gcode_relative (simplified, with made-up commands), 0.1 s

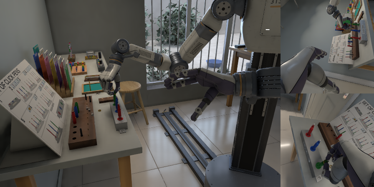R 331 -649 85, 3 5 -100, 98 -19 2, 3, tips 17 31 107, 19 54 108, 6 44 70, -10 41 62, -21 40 56. L 563 -299 208, 48 -71 -52, 51 71 -49, 96, tips 15 12 123, 21 -106 124, 4 -106 125, -13 -107 122, -28 -104 102. Base. Camera 1085 -207 453, -85 -35 -39, -36 93 -4

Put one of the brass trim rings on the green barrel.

T1 G91 G1 X0.0 Y0.0 Z0.0 A0.0 B0.0 C0.0 S0.7
T1 M100 (index) -0.5 0.9 -0.2
